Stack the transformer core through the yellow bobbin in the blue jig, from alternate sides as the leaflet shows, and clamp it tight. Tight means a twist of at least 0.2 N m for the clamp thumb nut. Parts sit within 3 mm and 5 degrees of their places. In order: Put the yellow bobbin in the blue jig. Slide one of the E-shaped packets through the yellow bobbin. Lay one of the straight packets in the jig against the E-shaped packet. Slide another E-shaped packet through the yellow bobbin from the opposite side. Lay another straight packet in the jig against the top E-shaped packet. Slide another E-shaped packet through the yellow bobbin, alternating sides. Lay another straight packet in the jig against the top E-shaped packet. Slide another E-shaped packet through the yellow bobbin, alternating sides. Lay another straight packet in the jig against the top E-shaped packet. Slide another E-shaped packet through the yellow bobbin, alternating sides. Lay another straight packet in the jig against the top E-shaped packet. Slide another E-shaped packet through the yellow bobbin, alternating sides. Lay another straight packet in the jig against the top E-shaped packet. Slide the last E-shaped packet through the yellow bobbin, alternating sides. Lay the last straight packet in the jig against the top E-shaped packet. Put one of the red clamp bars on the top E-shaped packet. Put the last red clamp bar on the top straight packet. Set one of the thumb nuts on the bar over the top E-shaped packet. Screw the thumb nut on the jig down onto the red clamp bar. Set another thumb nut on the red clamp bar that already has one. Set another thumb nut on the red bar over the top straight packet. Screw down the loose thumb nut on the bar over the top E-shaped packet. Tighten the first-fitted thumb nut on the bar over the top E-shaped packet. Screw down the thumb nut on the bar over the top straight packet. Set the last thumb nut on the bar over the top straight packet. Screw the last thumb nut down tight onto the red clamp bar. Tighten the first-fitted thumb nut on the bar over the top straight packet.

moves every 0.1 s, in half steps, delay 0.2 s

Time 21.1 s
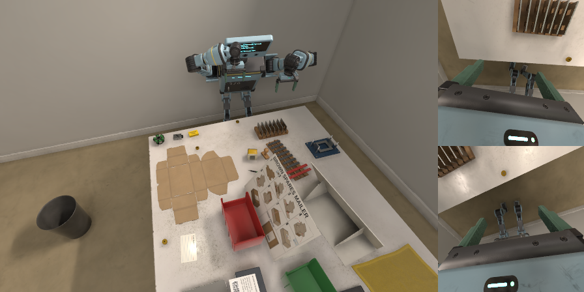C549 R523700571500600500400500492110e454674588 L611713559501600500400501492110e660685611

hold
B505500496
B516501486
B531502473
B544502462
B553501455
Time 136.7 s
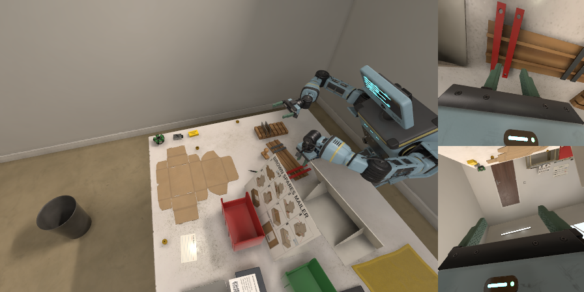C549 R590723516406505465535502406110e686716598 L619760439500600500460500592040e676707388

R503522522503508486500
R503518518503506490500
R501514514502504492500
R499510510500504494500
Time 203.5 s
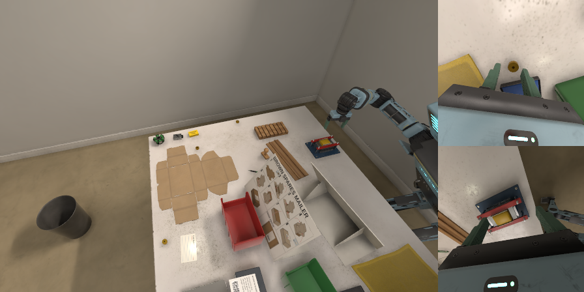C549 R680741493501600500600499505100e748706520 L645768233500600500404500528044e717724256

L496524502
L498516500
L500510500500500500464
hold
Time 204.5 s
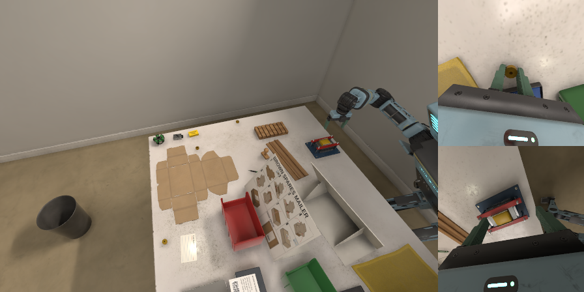C549 R680741493501600500600499505100e748706520 L644775234500600500404500529024e717727257

L504460508500504500500
L513450527500514496500
L522446547502526494500
L534452574505538490500e523484481
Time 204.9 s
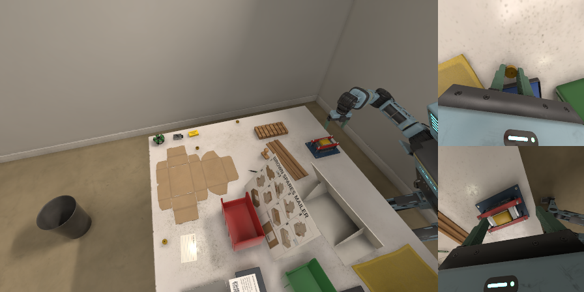C549 R680741493501600500600499505100e748706520 L644770235500600500404500530024e717725256

L547458593505548488500
L555462603505556488500
L558468607505556490500
L560468609504556492500e519490487
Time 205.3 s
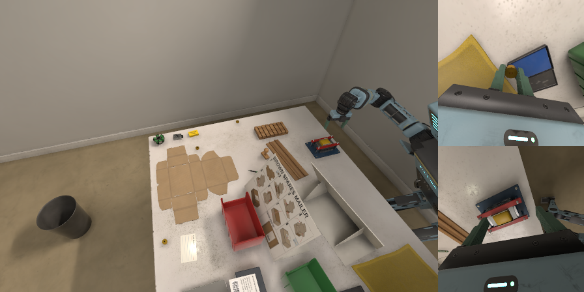C549 R679741493501600500600499505100e748706520 L651759249506600500416505554024e722722252

L564468606504556492500e513478491
L566468606504556494500e512474493
L567470604504554498500e510478495
L567470604506552502500
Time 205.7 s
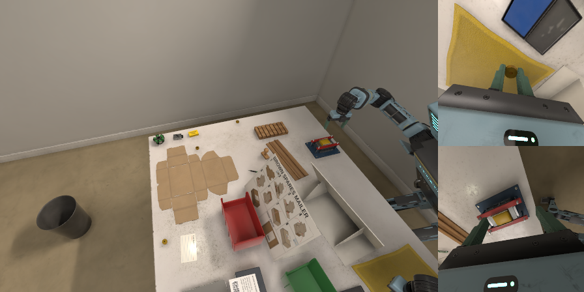C549 R680741493501600500600499505100e748706520 L664752272511599498447508584024e727720249

L567472602506552506500
L561472591507546510500
L554474575507538510500
L539482552508528508500
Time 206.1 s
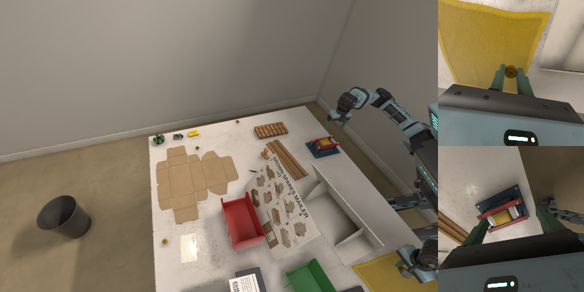C549 R680741493501600500600499505100e748706520 L679746294507600496484505599024e728717248

L524488533506516504500
L511494517504508502500
hold
hold
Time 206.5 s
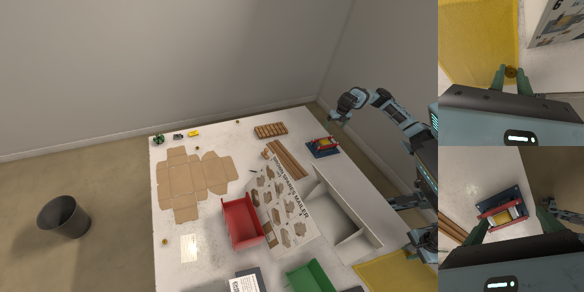C549 R680741493501600500600499505100e748706520 L688742306500600499505501600024e728716248

L500500500
B500499500
B500498500
B501496500
B501495500
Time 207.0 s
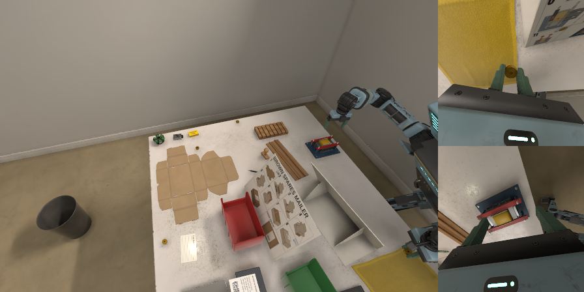C549 R680741493501600500600499505100e748706520 L688742307500600500506500600024e728716248

B501494501
B501492501
B502491501
B502490500
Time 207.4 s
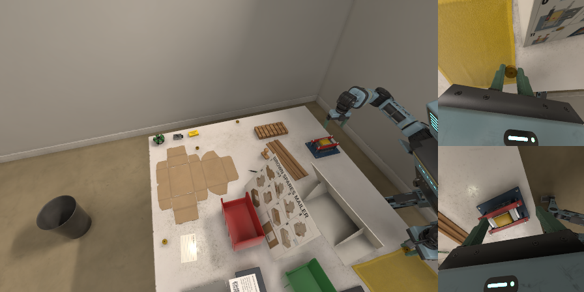C549 R679741494501600500600499505100e748706523 L688742309500600500506500600024e728716250

B502488501
B502487501
B502486501
B503484501
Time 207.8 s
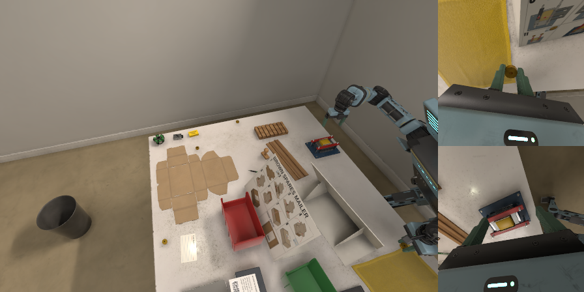C549 R678741499501600500600499505100e747706527 L687742313500600500506500600024e728716255

B503483501
B503481501
B503480501
B503479502
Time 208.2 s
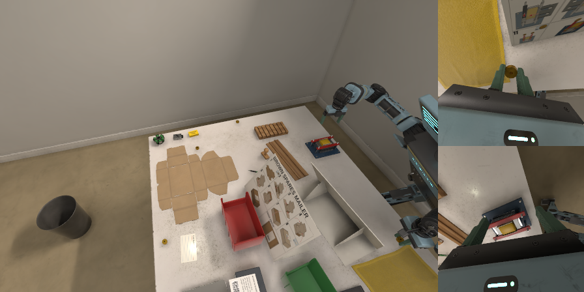C549 R677741505501600500600499505100e745706534 L687742320500600500506500600024e728716261

B504478502
B504477502
B504476501
B504475501
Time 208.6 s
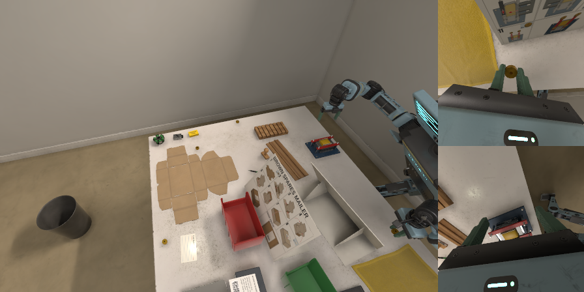C549 R676741514501600500600499506100e744706543 L687742329500600500505500600024e727716270

B505474502
B505473502
B505471502
B505470502
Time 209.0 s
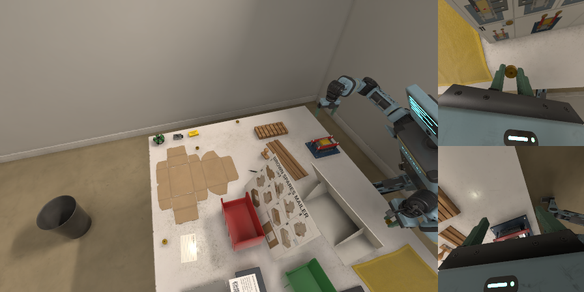C549 R674741525501600500600499506100e742706554 L686742339500600500505500600024e727716281

B505469502
B505469502
B505468502
B506467503
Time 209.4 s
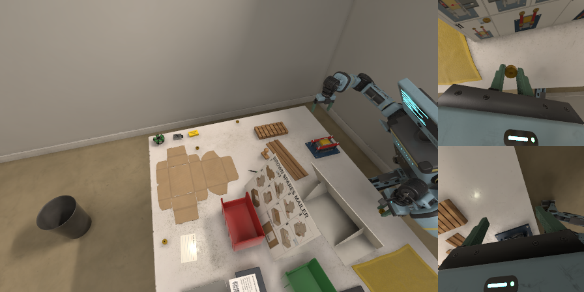C549 R672741537501600500600499507100e739706567 L684742352500600500504500600024e726716294

B506466503
B506465502
B506464502
B506464503
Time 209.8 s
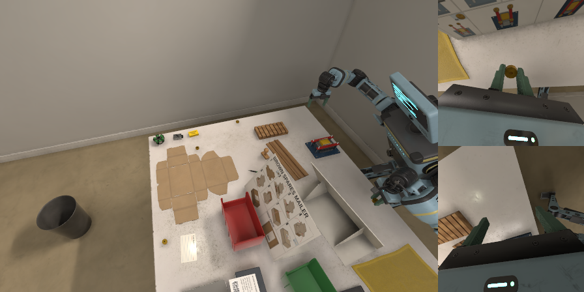C549 R669741549501600500600499508100e736706581 L683742364500600500503500600024e725716308

B506464503
B506463502
B507462502
B507461503
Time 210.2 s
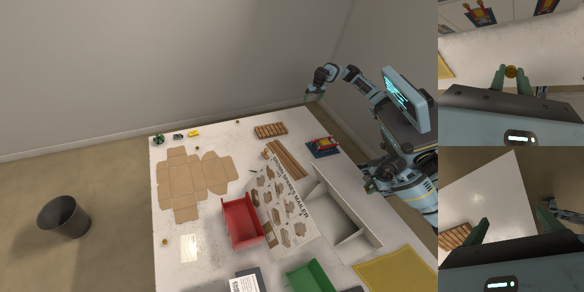C549 R666741564501600500600499508100e733706596 L682742379500600500503500600024e724716324

B507461503
B506461503
B506460503
B507460503
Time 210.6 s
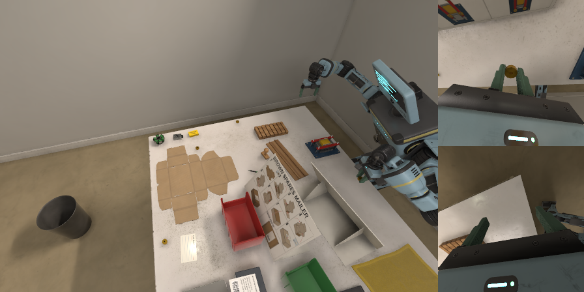C549 R662741582501600500600499509100e729706613 L679742397500600500502500600024e722716340

B507460502
B507460502
B507460503
B507459503
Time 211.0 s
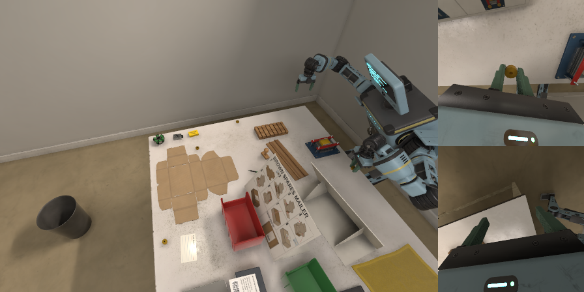C549 R659741599501600500599499510100e726706630 L677742414500600500501500600024e721716358

B507459503
B507459503
B507459503
B507459503
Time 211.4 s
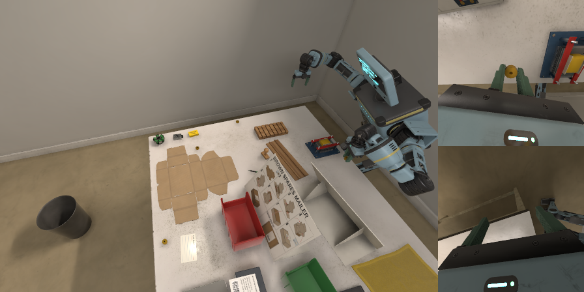C549 R655741616501600500599499511100e722706648 L675742431500600500500500600024e719716375

B507459503
B507460503
B507460502
B506461502
